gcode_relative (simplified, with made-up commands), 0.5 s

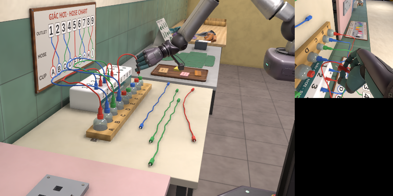R 701 104 197, 82 -1 -57, 6 100 7, 2, tips 20 34 106, 19 57 107, 6 45 62, -10 43 55, -22 42 50. Base. Camera 368 1385 566, 19 -92 -35, -97 -23 6

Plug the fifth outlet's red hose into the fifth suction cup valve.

G91 G1 X47.9 Y-10.5 Z-59.1 A-2.5 B-9.2 C1.4 S0.0
M100 (thumb) 0.8 8.9 -6.8
M100 (index) 2.0 -8.7 -6.7
